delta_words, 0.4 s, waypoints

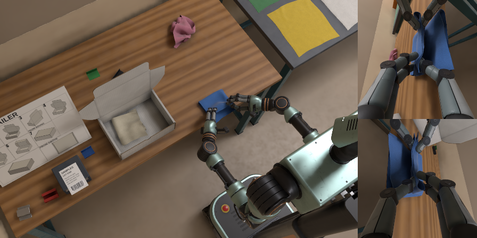R 335 1633 744, -93 33 18, -25 -89 38, 0, tips 0 -6 146, 12 6 147, -12 6 148. L 256 1635 698, 19 34 92, 25 89 -38, 0, tips 0 6 147, 12 -6 148, -12 -5 148. Base. Camera 2476, 6 93 37, 100 -6 0

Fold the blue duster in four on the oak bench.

R right 10 down 12 near 14 tipaway 2 tipleft 1t500525486i500483491m500480489 L right 10 down 11 near 15 tipaway 2 tipleft 1t500475485i500519490m500520490 B500500500
